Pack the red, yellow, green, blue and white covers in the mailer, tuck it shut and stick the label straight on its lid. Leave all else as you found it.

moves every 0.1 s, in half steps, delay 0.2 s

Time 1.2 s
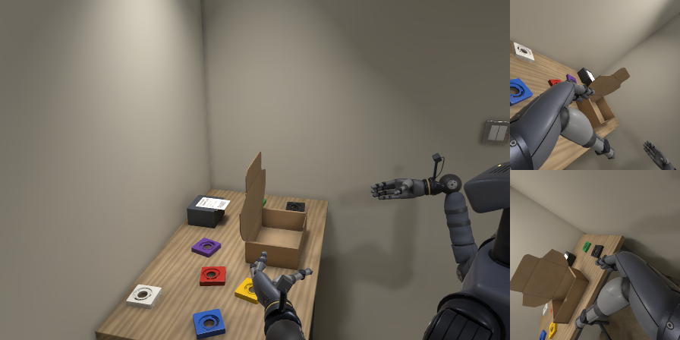C523 R618653563410509458461526588096t515488623i521606624m504606625r487607622l472604602e687712523 L520642440552504585585498448096t515512623i521394624m504394625r487393622l472396602e549704349

hold
R500498500 L500498500
R500490500e500490500 L500490500e500490500
R500480500e500480500 L500480500e500480500
R500470500e500470498 L500470500e502470500
R500462500e500462500 L500462500e500462500
R500454500e501456504 L500454500e496456499
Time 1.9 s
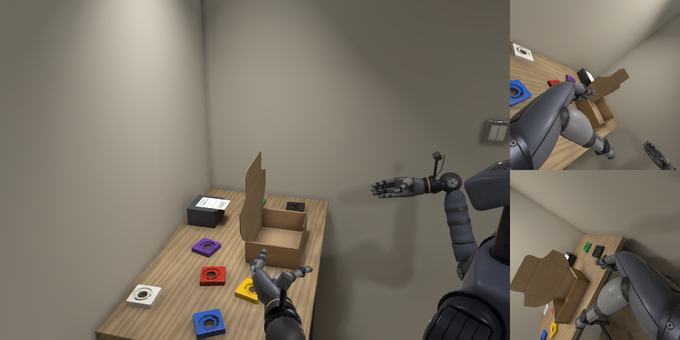C523 R618650563410509458461526588096t515488623i521606624m504606625r487607622l472604602e687708524 L520639440552504585585498448096t515512623i521394624m504394625r487393622l472396602e549700349

R500450500e501454508 L500448500e492452499
R500454500e499456504 L500454500e496456499
R500458500e500460500 L500460500e502460500
R500460498e500460498 L500462498e502462500
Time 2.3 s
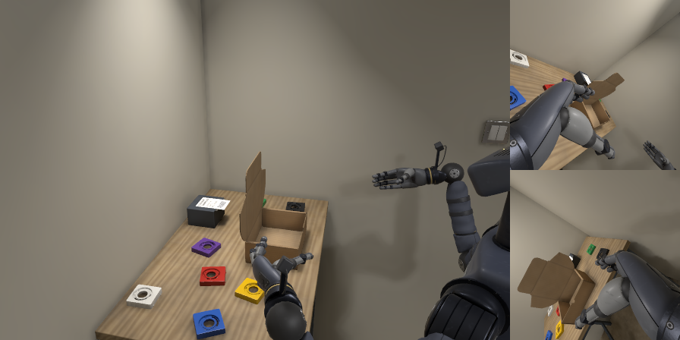C523 R618639563410509458461526588096t515488623i521606624m504606625r487607622l472604602e687698525 L520628440552504585585498448096t515512623i521394624m504394625r487393622l472396602e548690349

R500458498e500460500 L500458498e500460500
R500460500e500460498 L500460500e500460500
R500460500e500460498 L500460500e500458500
R500458500e500458500 L500458500e500458500
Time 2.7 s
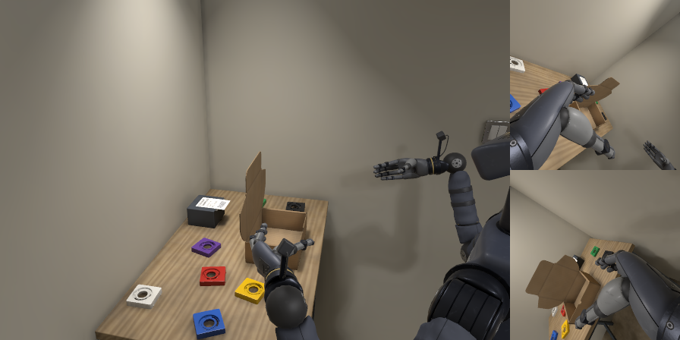C523 R618630563410509458461526588096t515488623i521606624m504606625r487607622l472604602e688689525 L520620440552504585585498448096t515512623i521394624m504394625r487393622l472396602e548681349

R502460500e498460500 L500458500e500460500
R502458500e500460500 L500458500e500460500
R500460500e500460498 L500460500e502460500
R500458500e500458498 L500460500e502458500
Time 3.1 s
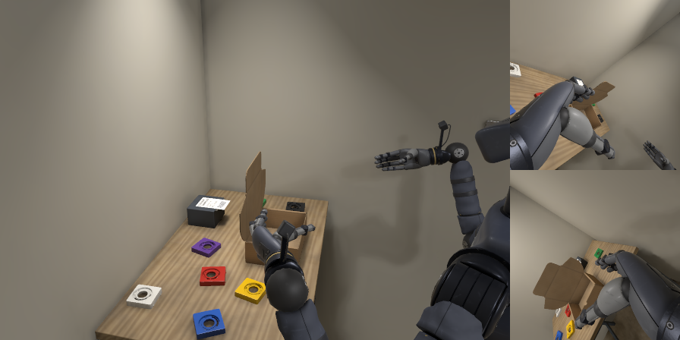C523 R618622563410509458461526588096t515488623i521606624m504606625r487607622l472604602e687680525 L520611440552504585585498448096t515512623i521394624m504394625r487393622l472396602e548672349

R500458500e500458498 L500460500e502458500
R500456500e500456502 L500456500e500456500
R500458500e500458500 L502456500e500458500
R500458500e500458500 L500456500e500458500
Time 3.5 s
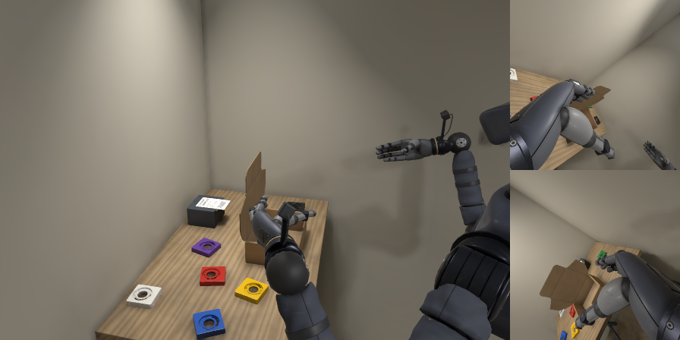C523 R618612563410509458461526588096t515488623i521606624m504606625r487607622l472604602e688671525 L520602440552504585585498448096t515512623i521394624m504394625r487393622l472396602e548663349

R500458500e500458500 L500458500e500458500
R500458500e500458500 L500460500e500458500
R500458500e500460500 L500460500e500460500
R500460500e500460500 L500460500e502460500
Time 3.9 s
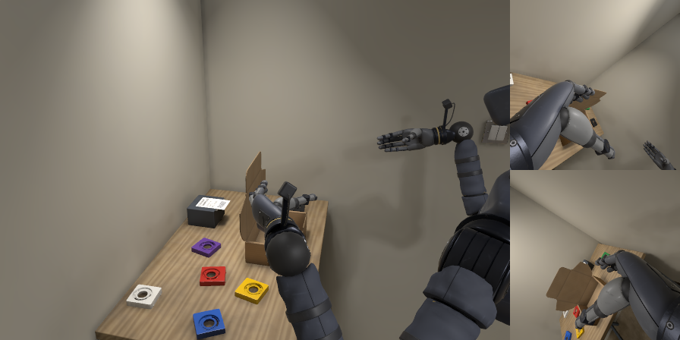C523 R618603563410509458461526588096t515488623i521606624m504606625r487607622l472604602e688662525 L520592440552504585585498448096t515512623i521394624m504394625r487393622l472396602e548654349

R500466500e499464494 L500466500e506464501
R500476500e500472490 L500474500e510472502
R500486498e499484494 L500486498e506484501
L500494500
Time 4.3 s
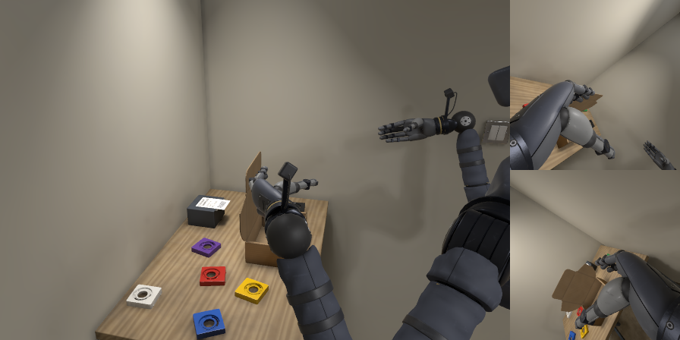C523 R618595563410509458461526588096t515488623i521606624m504606625r487607622l472604602e687654523 L520584440552504585585498448096t515512623i521394624m504394625r487393622l472396602e549646349

R500498500
L500498500
hold
hold
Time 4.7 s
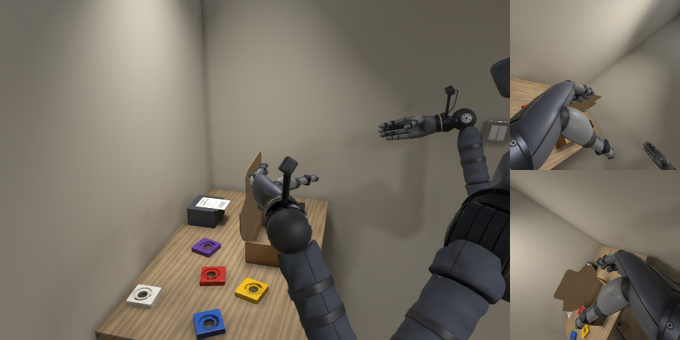C523 R618594563410509458461526588096t515488623i521606624m504606625r487607622l472604602e687653523 L520583440552504585585498448096t515512623i521394624m504394625r487393622l472396602e549645349

R494502491500498500500
R483506481500496500500
R468514464500494500500
R456520449500490500500
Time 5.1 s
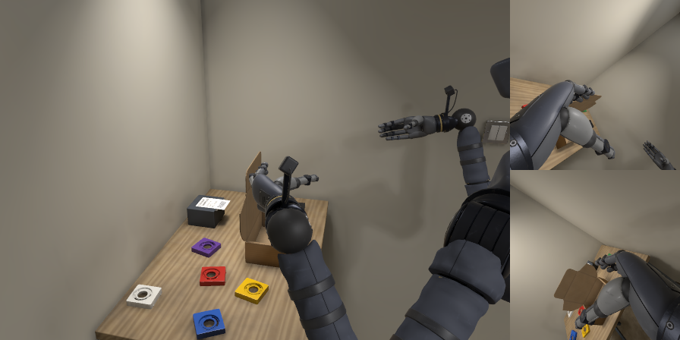C523 R616595561410509456460526588096t515488623i521606624m504606625r487607622l472604602e687654523 L520583440552504585585498448096t515512623i521394624m504394625r487393622l472396602e549645349

R448522438500488500500
R443524431500488500500
R441526431500486500500
R439526430500486500500e471522470
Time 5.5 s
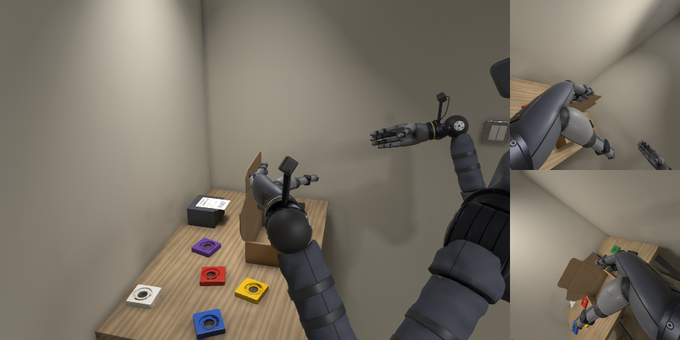C523 R606600548414509449453526584096t515488623i521606624m504606625r487607622l472604602e683659517 L520583440552504585585498448096t515512623i521394624m504394625r487393622l472396602e549645349

R439526430500486500500e467520468
R441526431500488500500e471520468
R447524436500488500500e474516473
R453520445500488500500
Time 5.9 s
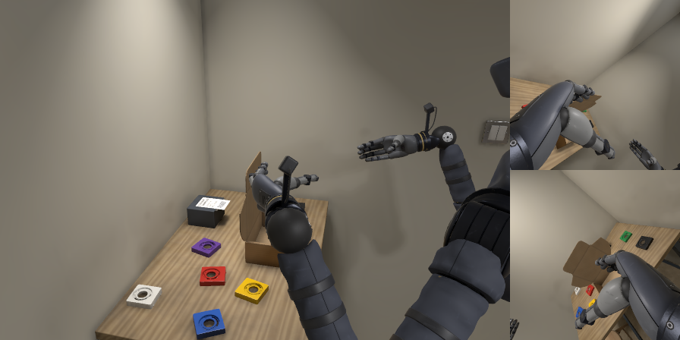C523 R593605532420509441445526579096t515488623i521606624m504606625r487607622l472604602e677663511 L520583440552504585585498448096t515512623i521394624m504394625r487393622l472396602e549645349

R467514459500492500500
R478510474500496500500
R490504488
hold
